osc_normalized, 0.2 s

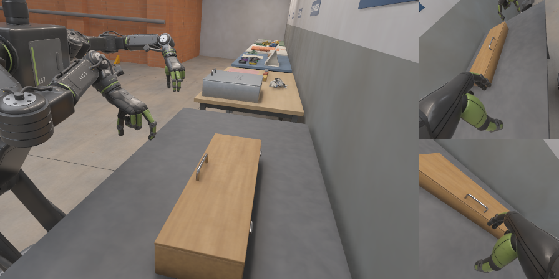R 422 -121 1018, 6 -2 -100, 99 -15 6, 83, tips 15 -2 124, 24 96 125, 6 96 125, -10 41 66, -22 39 60. L 433 396 1043, 7 -7 -100, -52 85 -10, 78, tips 15 0 125, 24 -93 126, 6 -93 125, -10 -40 66, -22 -39 59. Base. Camera 674 -906 1357, -4 92 -39, 99 7 7

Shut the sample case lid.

[-0.015, 0.000, 0.006, 0.000, 0.000, 0.000, -0.72, 0.000, 0.000, 0.000, 0.000, 0.000, 0.000, 0.000, 0.000, 0.000, 0.000, 0.000, 0.000, 0.000, 0.000, 0.000, -0.015, 0.000, 0.006, 0.000, -0.004, 0.000, -0.62, 0.000, 0.000, 0.000, 0.000, 0.000, 0.000, 0.000, 0.000, 0.000, 0.000, 0.000, 0.000, 0.000, 0.000, 0.000, 0.000, 0.000, 0.000]
